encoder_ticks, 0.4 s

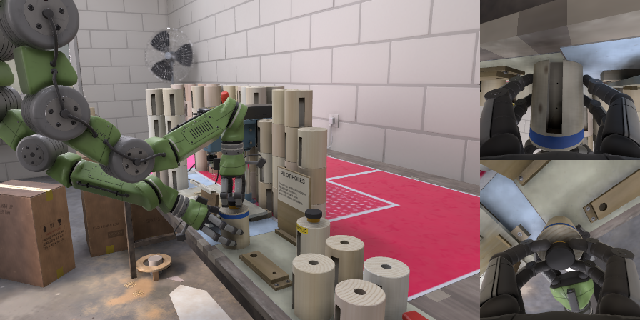R joints 3 3 35 72 55 -142 -168, 522 -220 114, 0 -1 -100, -76 -65 1, 25, tips 18 -21 130, 18 20 131, -18 22 131, -18 -21 130. L joints -48 -5 36 44 -33 -23 -39, 518 -213 41, 72 -48 -50, 56 83 0, 71, tips 19 40 146, 18 -47 147, -18 -48 147, -18 41 146. Torso joints 716. Base. Camera -152 -965 466, 67 71 -22, 72 -69 -2
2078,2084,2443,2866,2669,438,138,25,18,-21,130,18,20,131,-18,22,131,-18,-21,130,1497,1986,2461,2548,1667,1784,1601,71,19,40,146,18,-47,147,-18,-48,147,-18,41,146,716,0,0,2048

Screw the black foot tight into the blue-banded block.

2080,2054,2509,2814,2647,472,634,0,18,-7,122,18,-4,116,-18,-2,116,-18,2,116,1497,1985,2458,2553,1660,1787,1606,56,19,2,134,17,11,127,-19,9,128,-19,-12,124,716,0,0,2048
